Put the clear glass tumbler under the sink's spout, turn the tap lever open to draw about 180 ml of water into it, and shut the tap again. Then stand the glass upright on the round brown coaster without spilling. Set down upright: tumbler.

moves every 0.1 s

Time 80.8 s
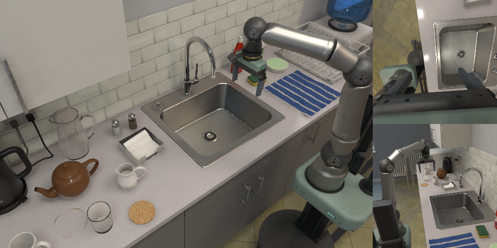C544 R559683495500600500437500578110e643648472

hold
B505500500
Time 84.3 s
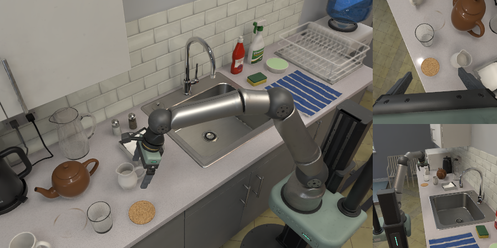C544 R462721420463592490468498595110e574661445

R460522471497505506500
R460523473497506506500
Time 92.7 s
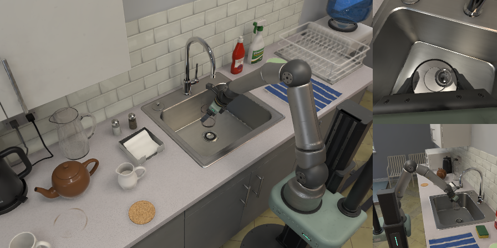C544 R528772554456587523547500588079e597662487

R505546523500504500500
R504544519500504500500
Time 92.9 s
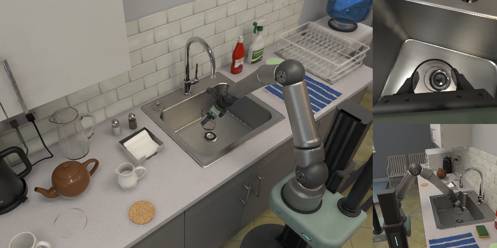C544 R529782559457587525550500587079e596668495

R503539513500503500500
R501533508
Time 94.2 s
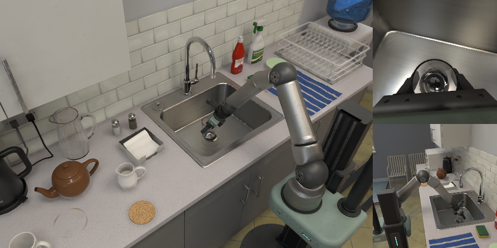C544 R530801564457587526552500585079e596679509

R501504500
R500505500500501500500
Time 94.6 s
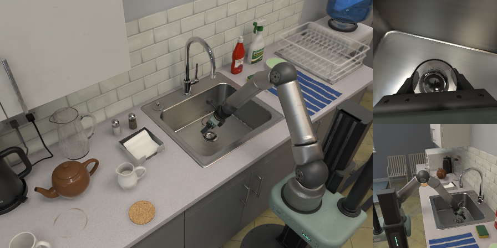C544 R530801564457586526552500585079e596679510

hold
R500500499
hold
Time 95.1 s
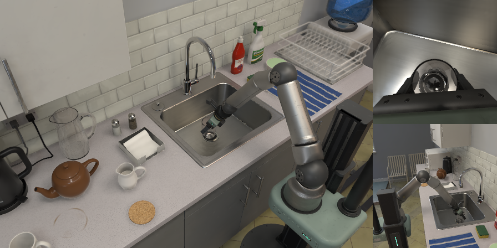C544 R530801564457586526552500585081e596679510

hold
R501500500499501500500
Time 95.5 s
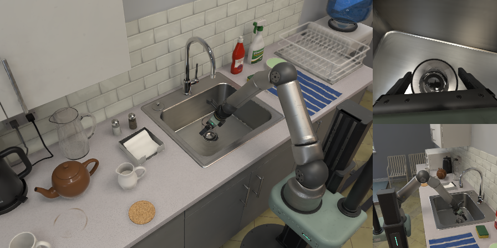C544 R530801564457587526553500585110e596679509

hold
hold
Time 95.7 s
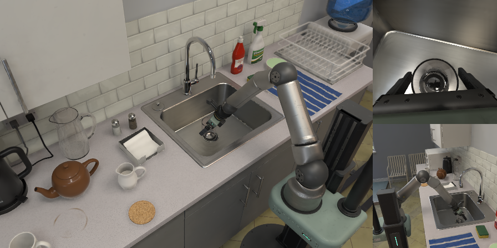C544 R530801564457587526553500585110e596679509

R501495500
R502489499
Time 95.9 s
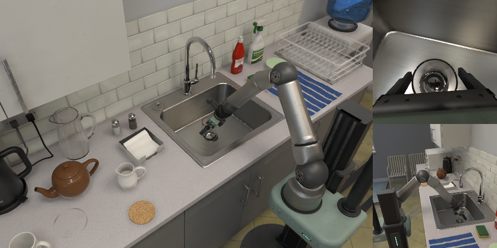C544 R531799563457587526553500585110e596679509

R504478497
R506467496
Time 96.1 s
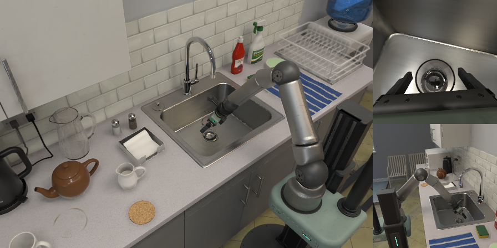C544 R532794563457587526553500585110e597675506

R509458496
R510453498500499500460
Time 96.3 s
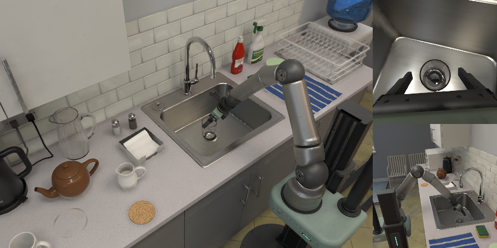C544 R534784562457586526552500585110e598670500

R511454506500498502460
R511457517501497504460
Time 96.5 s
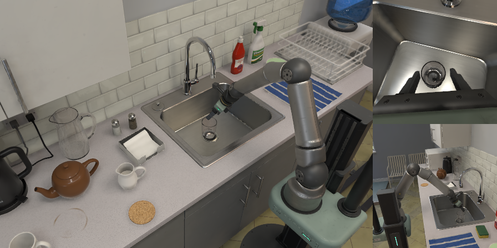C544 R536774564455585526551501586062e601665494

R513464529502495506469
R512468537502493508500
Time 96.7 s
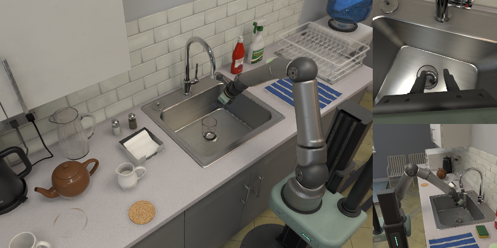C544 R539766571450583525547502588040e606664494

R513470541502492509500
R512470541502492509500
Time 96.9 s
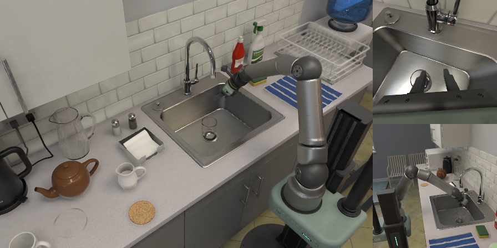C544 R541759580443579523541504591040e612666498

R511470541502493509500
R508470541503493510500
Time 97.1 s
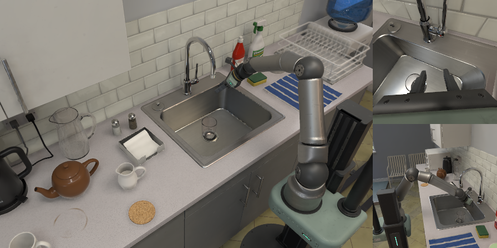C544 R544753589436574521536505593040e616668503

R501468540503492510500
R493466538503491511500
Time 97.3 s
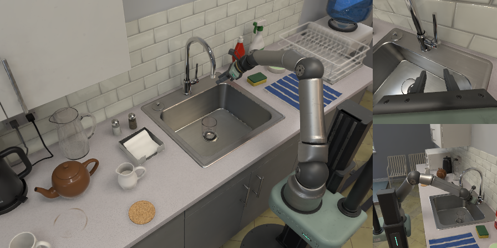C544 R543745598430569518529505595040e619673508

R481467533503491511500
R471470526503491511500
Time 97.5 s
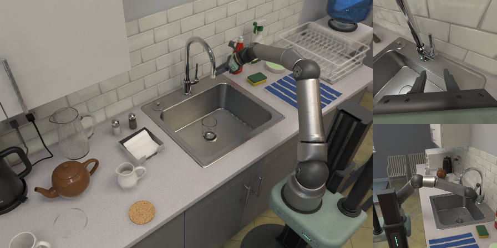C544 R539738604423562514522505597040e619679514

R463475517503492510500
R464482510502494508500
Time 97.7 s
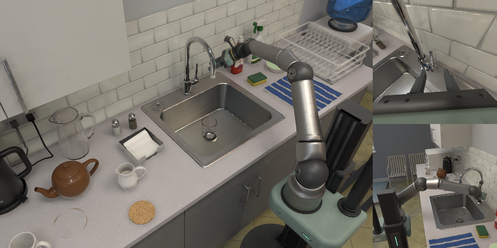C544 R531733608418557510516505599040e616685519

R472488504501496506500
R482494502501498504500
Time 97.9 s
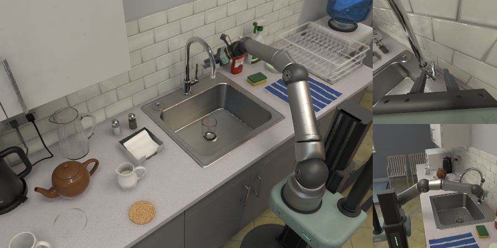C544 R525731608416554508513505599040e612689522

R493496501
R497498500
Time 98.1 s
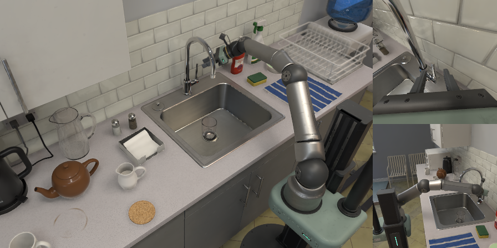C544 R524730608416553508513505599040e612690522

hold
hold
R495503500
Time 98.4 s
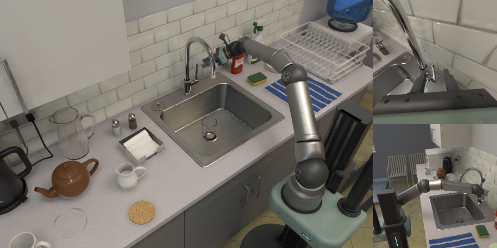C544 R524731608416553508513505599040e612690522

R489506500
R482511501
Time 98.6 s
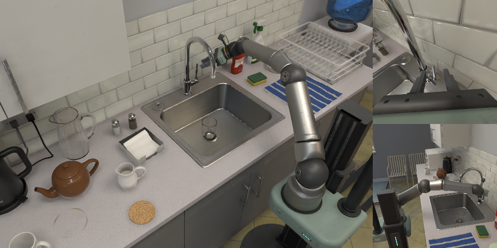C544 R521732608415553508513505599040e610691523

R479513501
R480512501
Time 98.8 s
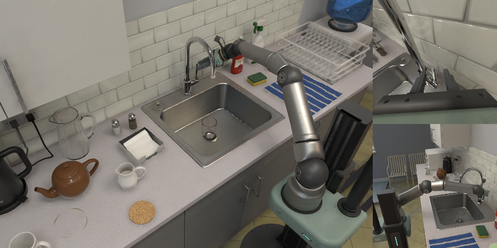C544 R517735609415553508513505599040e607693524

R487507501
R494504500
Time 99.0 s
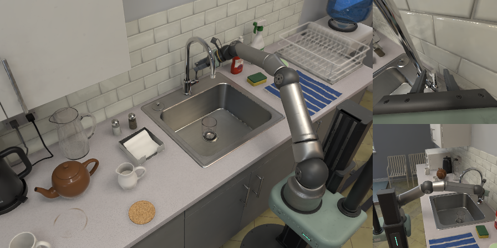C544 R514736609415553508513505599040e605695524

hold
R500500500
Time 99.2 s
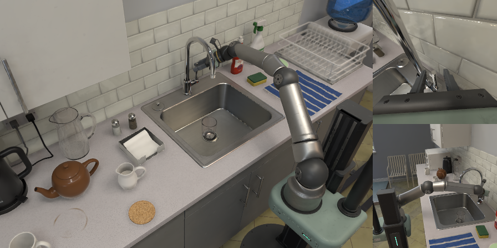C544 R513737609416553508513505599040e605695524

R500500500500500500460
R500500500
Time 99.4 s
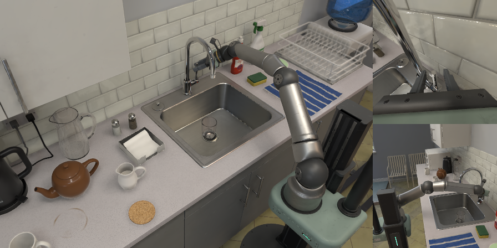C544 R513737609415553508513505599036e605695524

hold
R500500501
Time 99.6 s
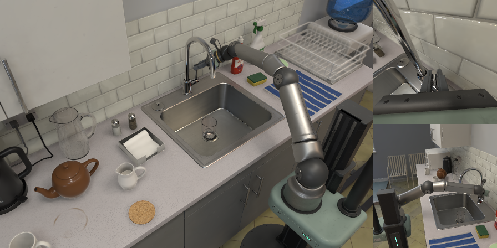C544 R513737609415553508513505599011e605695524

hold
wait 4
Re492498497
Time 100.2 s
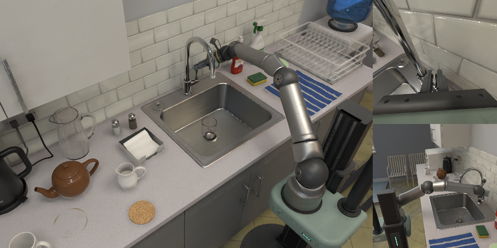C544 R513737609415553508512505599011e605695524

Re488496495
Re488496495
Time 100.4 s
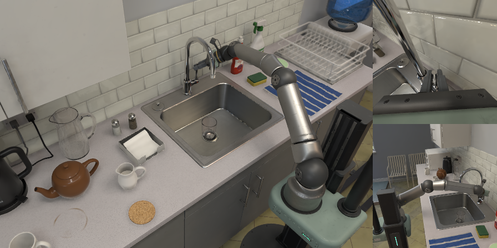C544 R513737609415553508512505599011e602694523

Re488497495
R501500499503500501500
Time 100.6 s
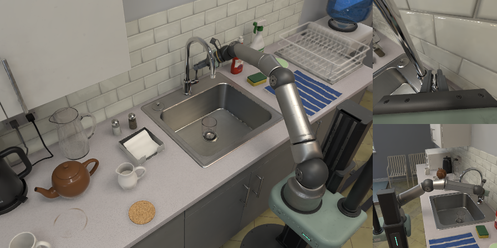C544 R513737609415552508512504599011e600694522

R503500497506500504500
R506500494510500508500
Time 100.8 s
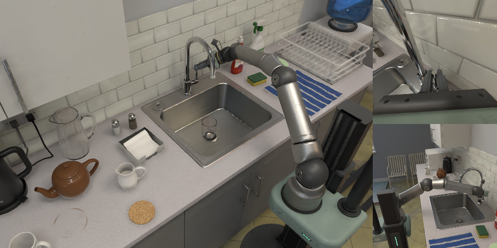C544 R514737608413548511512500599011e602692521

R507500492513501510500
R508501491514501511500
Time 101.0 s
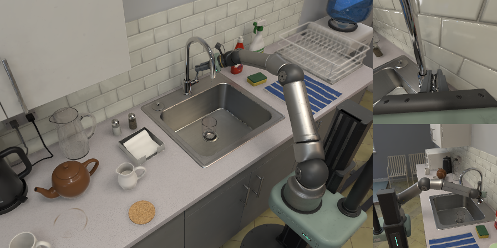C544 R515737606409539516513491599011e607688520

R508502490515500510500
R508503491514500509500
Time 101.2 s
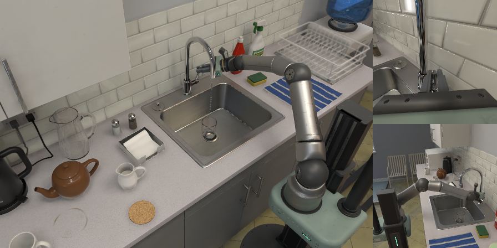C544 R517737604406530519515482597011e614687520

R508504491513500508500
R506504493511500506500
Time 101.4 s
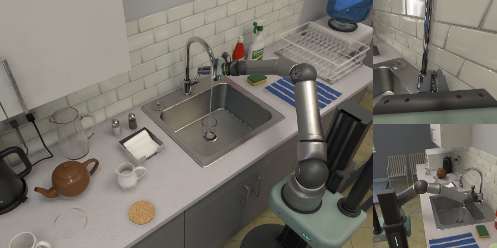C544 R518737602405521522516475595011e620688521

R504503495507500503500
R503502497504500501500
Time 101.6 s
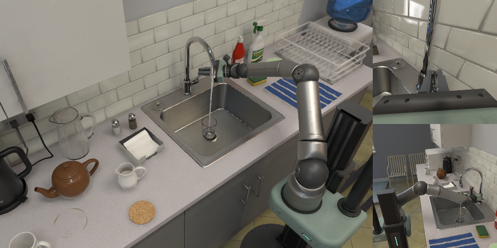C544 R519738602404518523517472594011e623689522

hold
hold
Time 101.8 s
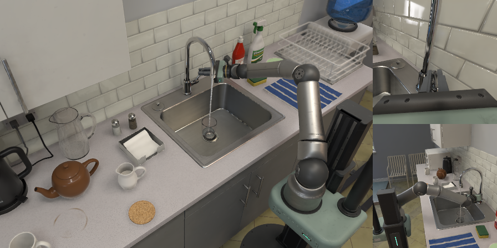C544 R519738601404517523517471594011e624689522

hold
hold
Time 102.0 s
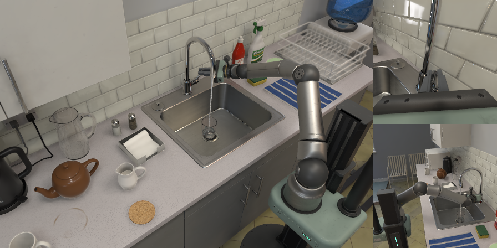C544 R519738601404517523517471594011e624689522

hold
hold
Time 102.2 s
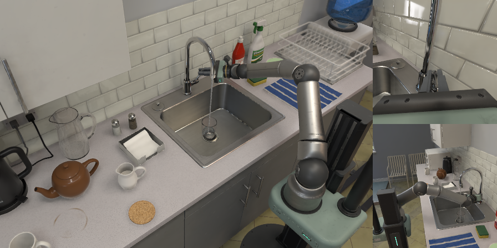C544 R519738601404517523517471594011e624689522

hold
hold
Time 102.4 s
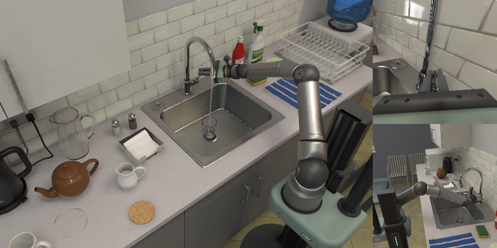C544 R519738601404517523517471594011e624689522

hold
hold
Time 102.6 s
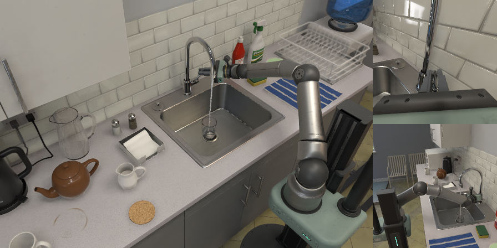C544 R519738601404517523517471594011e624689522

hold
hold
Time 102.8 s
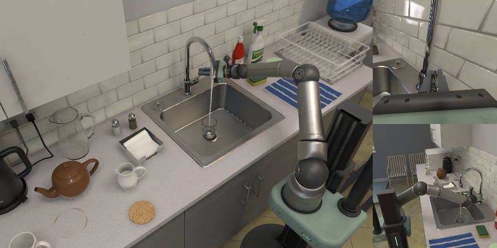C544 R519738601404517523517471594011e624689522

hold
hold
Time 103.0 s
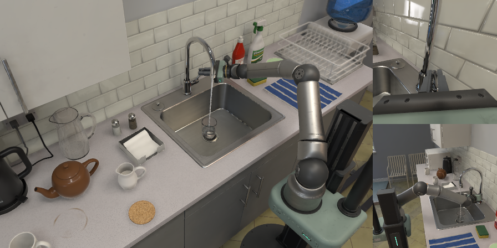C544 R519738601404517523517471594011e624689522

hold
hold
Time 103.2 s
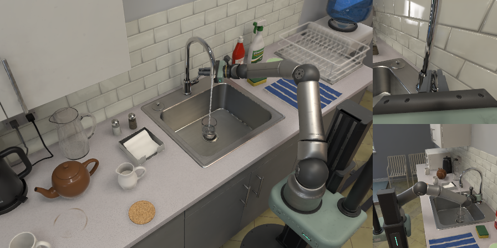C544 R519738601404517523517471594011e624689522

hold
hold
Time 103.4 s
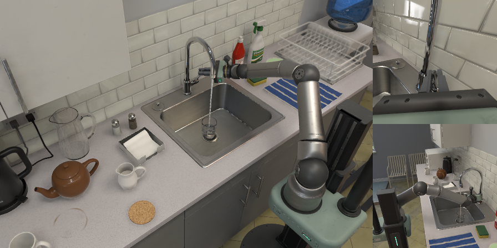C544 R519738601404517523517471594011e624689522

hold
hold
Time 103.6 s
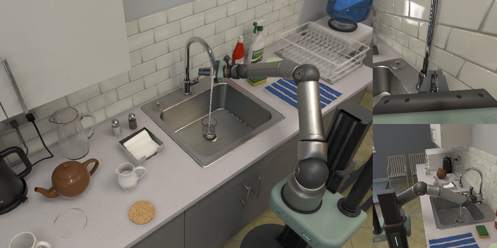C544 R519738601404517523517471594011e624689522

hold
hold
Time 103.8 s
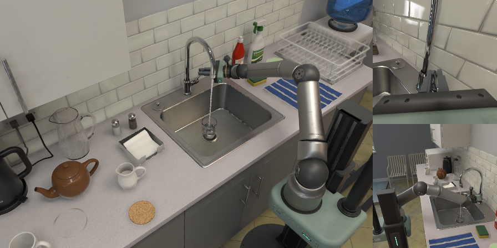C544 R519738601404517523517471594011e624689522

hold
hold
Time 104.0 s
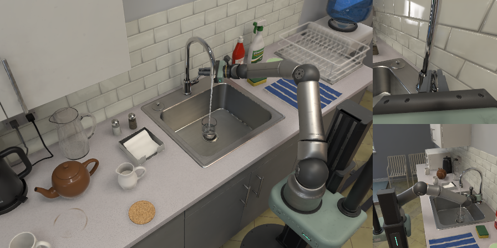C544 R519738601404517523517471594011e624689522

hold
R500501501499500497500
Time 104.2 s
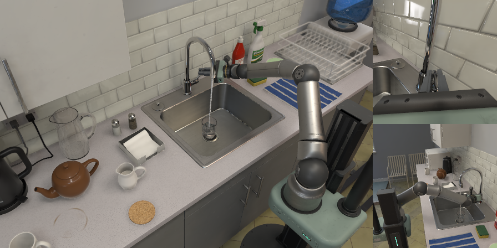C544 R519738601404517522517472594011e624689522

R498500503496500494500
R496499506491500491500
